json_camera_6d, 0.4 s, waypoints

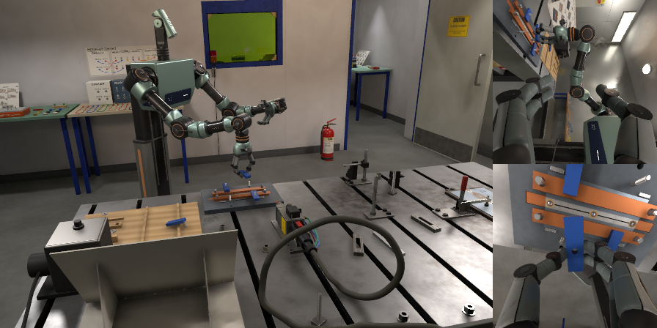R -13 39 1663, 3 94 33, -89 17 -41, 18, tips 0 -17 145, 12 18 146, -12 17 146. L 73 -263 1927, -52 35 -78, -12 -93 -34, 64, tips 0 41 146, 12 -40 147, -12 -40 147. Base. Camera 707, -4 -94 -34
{"right": {"position": [-0.013, 0.039, 1.663], "rotation": [0.448, 0.284, -0.848, -0.894, 0.173, -0.414], "gripper": 0.018, "thumb": [0.000, -0.017, 0.145], "index": [0.012, 0.018, 0.146], "middle": [-0.012, 0.017, 0.146]}, "left": {"position": [0.073, -0.263, 1.927], "rotation": [0.846, 0.084, -0.526, -0.116, -0.935, -0.336], "gripper": 0.064, "thumb": [0.000, 0.041, 0.146], "index": [0.012, -0.040, 0.147], "middle": [-0.012, -0.040, 0.147]}, "base": [0.000, 0.000, 0.000]}

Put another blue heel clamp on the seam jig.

{"right": {"position": [0.009, 0.056, 1.689], "rotation": [0.191, 0.327, -0.926, -0.982, 0.073, -0.177], "gripper": 0.003, "thumb": [0.000, 0.005, 0.134], "index": [0.012, -0.002, 0.138], "middle": [-0.012, -0.002, 0.138]}, "left": {"position": [0.074, -0.263, 1.927], "rotation": [0.846, 0.084, -0.526, -0.117, -0.934, -0.337], "gripper": 0.064, "thumb": [0.000, 0.041, 0.145], "index": [0.012, -0.040, 0.147], "middle": [-0.012, -0.040, 0.147]}, "base": [0.000, 0.000, 0.000]}
